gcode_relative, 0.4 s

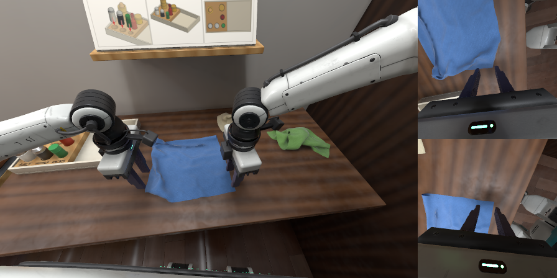R 378 -59 873, 1 0 -100, -97 -26 -1, 44. L 357 220 872, 1 0 -100, -100 -9 -1, 44. Base. Head 3 49. Camera 148 4 1302, 66 3 -75, 5 -100 0

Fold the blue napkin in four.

T1 G91 G1 X6.4 Y3.7 Z-23.9 A0.0 B0.5 C0.5 S44.0
T2 G91 G1 X31.0 Y-1.0 Z-24.0 A0.5 B0.5 C0.0 S43.7
